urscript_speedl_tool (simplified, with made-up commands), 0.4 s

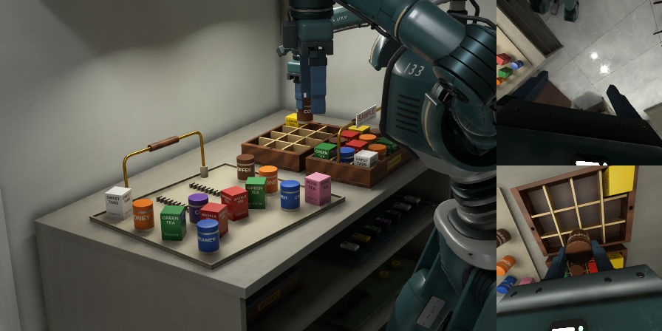R 135 622 2176, 0 100 -1, 55 0 84, 44. L 88 339 1229, 0 100 0, 7 0 -100, 110. Base. Camera 776, -1 35 94, 100 3 0

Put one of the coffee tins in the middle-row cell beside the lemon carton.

right: speedl(in_tool([0.057, 0.199, 0.012, 0.01, 0.01, 0.06]), a=5)
right: rq_move(175)
left: speedl(in_tool([0.000, 0.000, 0.000, 0.00, 0.00, 0.00]), a=5)
left: rq_move(0)
set_base([0.000, 0.000, 0.000])
